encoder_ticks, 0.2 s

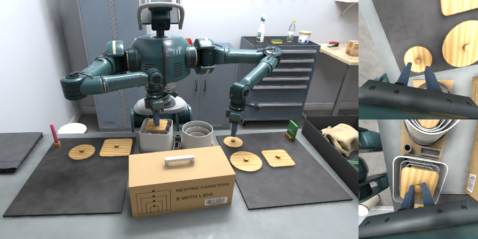R joints 88 29 -89 131 -92 91 7, 289 -62 141, 0 0 -100, 100 9 0, 18. L joints 100 74 -117 129 -99 75 -64, 332 293 74, 0 0 -100, 86 -50 0, 34. Torso joints 429. Base. Camera 1248 -148 696, -85 17 -49, 19 98 0
3049,2373,1033,3534,1006,3083,2123,18,3189,2886,715,3517,924,2899,1316,34,429,0,0,2048

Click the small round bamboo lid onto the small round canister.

3010,2374,993,3530,943,3060,2120,9,3183,2884,712,3515,918,2893,1317,34,429,0,0,2048
